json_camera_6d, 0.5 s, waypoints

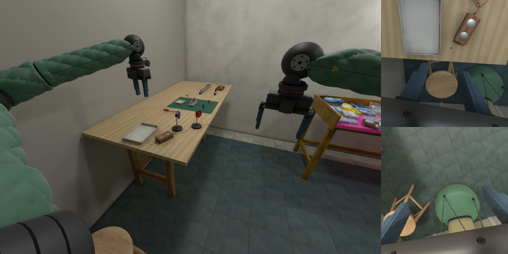R 289 8 483, 0 87 50, 86 25 -44, 110. L -245 -170 736, 0 87 50, 86 26 -45, 48. Camera 511, 0 -86 -50
{"right": {"position": [0.289, 0.008, 0.483], "rotation": [0.506, -0.433, 0.746, 0.863, 0.252, -0.438], "gripper": 0.110}, "left": {"position": [-0.245, -0.170, 0.736], "rotation": [0.516, -0.429, 0.742, 0.857, 0.258, -0.447], "gripper": 0.048}}

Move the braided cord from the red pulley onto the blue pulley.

{"right": {"position": [0.290, 0.008, 0.484], "rotation": [0.505, -0.434, 0.746, 0.863, 0.253, -0.437], "gripper": 0.110}, "left": {"position": [-0.074, -0.177, 0.833], "rotation": [0.607, -0.401, 0.686, 0.795, 0.302, -0.527], "gripper": 0.030}}
